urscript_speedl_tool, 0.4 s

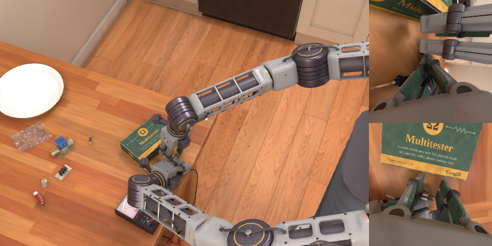R -57 1392 882, -16 98 10, 76 5 65, 38. L -25 1411 836, 48 56 68, 26 -83 49, 0. Camera 1429, -1 82 58, 100 1 0

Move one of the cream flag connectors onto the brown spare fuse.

speedl(in_tool([0.001, -0.001, 0.000, 0.01, 0.00, 0.00]), a=5) # right
rq_move(252) # right
speedl(in_tool([0.001, 0.001, 0.002, 0.00, 0.00, 0.00]), a=5) # left
rq_move(255) # left
